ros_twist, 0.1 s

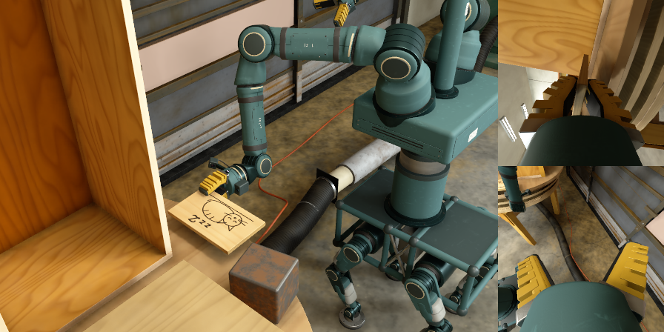R 490 -86 285, 38 78 -50, 92 -32 21, 87. L 324 633 43, 1 100 4, 1 4 -100, 9. Camera -557 1348 923, 58 -58 -58, -73 -69 -4

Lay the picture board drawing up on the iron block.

right_twist: {linear: {x: 0.000, y: 0.000, z: 0.000}, angular: {x: 0.00, y: 0.00, z: 0.00}}
right_gripper: {position: 0.087}
left_twist: {linear: {x: -0.099, y: 0.050, z: 0.200}, angular: {x: 0.15, y: 0.00, z: 0.00}}
left_gripper: {position: 0.003}
